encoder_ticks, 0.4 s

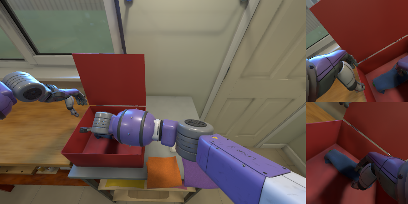R joints 64 -9 -86 72 24 -81 82, 423 188 923, -6 2 -100, 100 3 -6, 35, tips 15 22 125, 21 71 126, 4 72 125, -13 72 122. L joints 76 76 -76 105 65 -51 38, 472 340 1055, 0 -8 -100, -100 1 0, 60, tips 15 -10 124, 21 -85 126, 4 -84 125, -13 -85 121. Torso joints 540. Base. Head 0 42. Camera 86 0 1442, 74 0 -67, 0 -100 0
2780,1942,1068,2863,2317,1123,2981,35,15,22,125,21,71,126,4,72,125,-13,72,122,2909,2908,1178,3246,2791,1472,2478,60,15,-10,124,21,-85,126,4,-84,125,-13,-85,121,540,0,0,2048,2047,2525

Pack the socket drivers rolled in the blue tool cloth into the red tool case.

2788,1985,1084,2878,2313,1146,2969,46,15,17,125,21,77,126,4,77,125,-13,77,122,2909,2908,1178,3246,2791,1472,2478,60,15,-9,124,21,-84,126,4,-84,125,-13,-85,121,540,0,0,2048,2047,2525
